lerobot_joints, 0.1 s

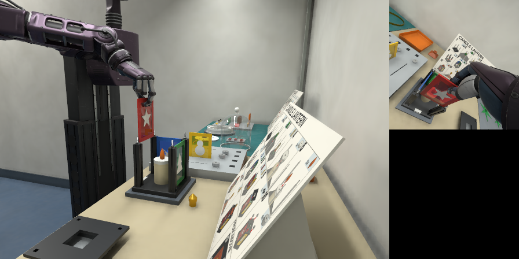R joints 114 80 -121 131 55 -50 55, 443 -245 221, 9 5 -99, 98 18 10, 0, tips 12 35 104, 20 43 106, 5 45 105, -8 36 47, -18 35 43. Torso joints 728. Base. Camera 920 -757 287, -51 83 -20, 85 53 2
{"j1.pos": 113.7, "j2.pos": 80.0, "j3.pos": -120.9, "j4.pos": 131.3, "j5.pos": 55.4, "j6.pos": -50.4, "j7.pos": 54.6, "grip.pos": 0, "thumb_x.pos": 12.4, "thumb_y.pos": 34.7, "thumb_z.pos": 103.9, "index_x.pos": 20.3, "index_y.pos": 43.1, "index_z.pos": 105.5, "middle_x.pos": 5.0, "middle_y.pos": 44.5, "middle_z.pos": 104.5, "ring_x.pos": -8.1, "ring_y.pos": 35.7, "ring_z.pos": 47.1, "little_x.pos": -18.3, "little_y.pos": 34.8, "little_z.pos": 42.6, "t1.pos": 728.4, "forward.pos": 0.0, "left.pos": 0.0, "turn_left.pos": 0.0}

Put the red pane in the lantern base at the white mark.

{"j1.pos": 112.6, "j2.pos": 80.1, "j3.pos": -121.2, "j4.pos": 131.3, "j5.pos": 53.9, "j6.pos": -49.7, "j7.pos": 55.4, "grip.pos": 0, "thumb_x.pos": 19.9, "thumb_y.pos": 69.6, "thumb_z.pos": 80.9, "index_x.pos": 13.7, "index_y.pos": 22.0, "index_z.pos": 93.5, "middle_x.pos": 3.3, "middle_y.pos": 28.4, "middle_z.pos": 93.9, "ring_x.pos": -8.2, "ring_y.pos": 35.8, "ring_z.pos": 46.9, "little_x.pos": -17.8, "little_y.pos": 34.1, "little_z.pos": 43.2, "t1.pos": 728.4, "forward.pos": 0.0, "left.pos": 0.0, "turn_left.pos": 0.0}
